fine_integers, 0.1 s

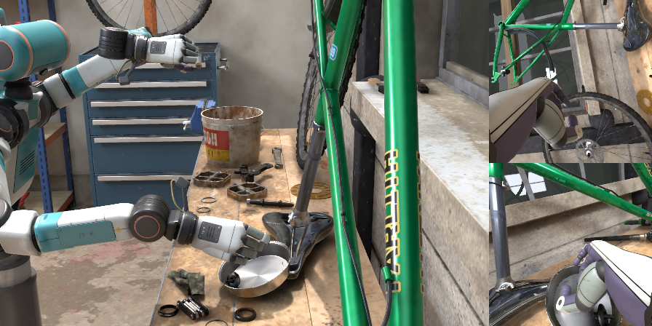R 727 -489 93, 65 54 -53, 71 -68 18, 23, tips 16 19 106, 16 78 105, 7 36 86, -8 31 78, -18 32 70. L 582 -23 370, 72 55 -44, -68 68 -27, 6, tips 18 -30 104, 18 -65 105, 6 -36 86, -9 -32 79, -18 -32 70. Camera 721 -1624 607, -2 96 -29, 100 1 -2
72701,-48936,9282,-23032,-11217,-13827,2282,1600,1899,10577,1627,7777,10507,666,3586,8607,-845,3097,7755,-1816,3232,6960,58184,-2270,36970,-9311,18017,2208,558,1768,-3021,10422,1824,-6519,10484,645,-3641,8643,-884,-3155,7874,-1798,-3182,6994

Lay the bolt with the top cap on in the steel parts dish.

70067,-47429,12764,-23007,-11241,-13804,2346,1588,1864,10559,1600,7790,10507,666,3605,8566,-850,3095,7734,-1810,3216,7118,58160,-2241,36975,-9315,18017,2209,543,1759,-3004,10423,1818,-6494,10561,645,-3630,8641,-882,-3129,7822,-1785,-3204,6998
